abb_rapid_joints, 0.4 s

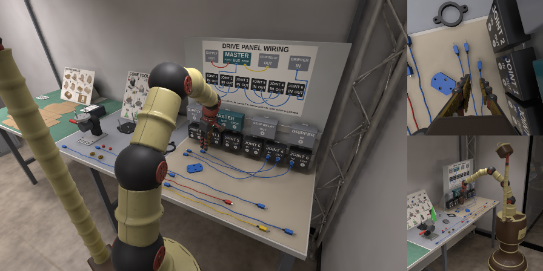R joints -23 21 20 83 12 49 -76, 623 301 89, 5 19 -98, 100 3 5, 24. Torso joints 103. Base. Camera -60 -323 736, 62 58 -54, 67 -74 -3
MoveAbsJ [-23.2,21.0,20.5,82.6,11.7,49.4,-75.9], vmax, fine, tool0;
g_MoveTo 23.8;
Set_torso [102.7];
Set_base [0.0,0.0,0.0];

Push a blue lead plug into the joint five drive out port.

MoveAbsJ [-25.0,26.7,20.0,77.5,12.3,49.2,-77.4], vmax, fine, tool0;
Set_base [0.2,0.1,0.0];
